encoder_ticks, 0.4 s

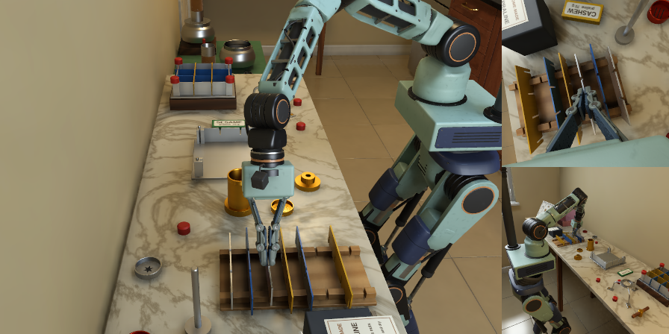R joints -11 62 42 77 -29 40 -39, 521 448 59, 0 36 -93, 100 0 0, 2. Torso joints 387. Base. Camera 611 1157 704, -6 -85 -53, -100 7 1
1924,2758,2528,2920,1716,2501,1606,2,387,0,0,2048

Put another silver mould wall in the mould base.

1966,2646,2550,2970,1760,2541,1649,0,387,0,0,2048
